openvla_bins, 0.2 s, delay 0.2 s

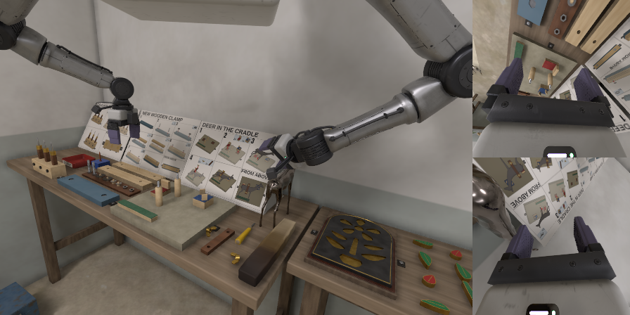R 116 -10 776, -47 9 88, -69 -66 -30, 72. L -403 -73 897, -6 95 31, 29 -28 92, 90. Base. Camera 467, 6 -95 -31

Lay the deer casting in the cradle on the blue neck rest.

152 137 137 129 99 149 196 128 128 128 128 128 128 245 128 128 128
